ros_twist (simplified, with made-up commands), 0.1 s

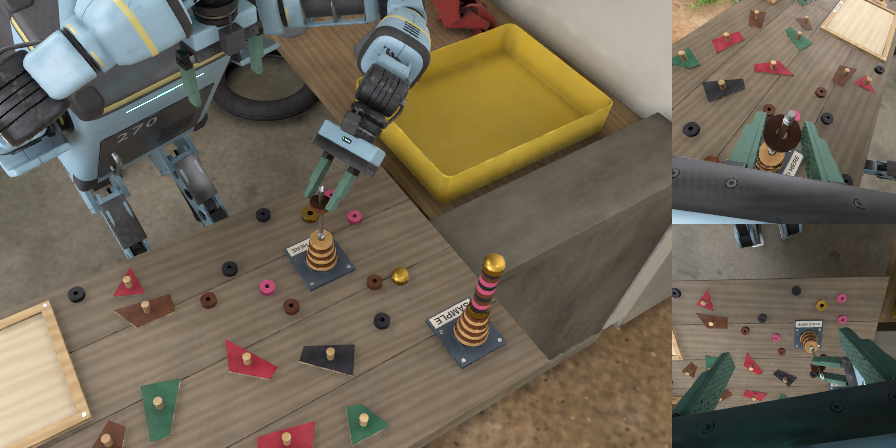R 365 17 374, 0 0 -100, 0 100 0, 110. L 530 70 194, 13 -77 -63, -99 -16 -1, 37. Base. Camera 1081 -412 1033, -46 43 -78, 67 74 1

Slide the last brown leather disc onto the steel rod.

right_twist: {linear: {x: 0.000, y: 0.000, z: 0.000}, angular: {x: 0.00, y: 0.00, z: 0.00}}
right_gripper: {position: 0.110}
left_twist: {linear: {x: -0.004, y: 0.013, z: -0.164}, angular: {x: -0.55, y: -0.13, z: -0.04}}
left_gripper: {position: 0.028}
cmd_vel: {linear: {x: 0.000, y: 0.000}, angular: {z: 0.00}}
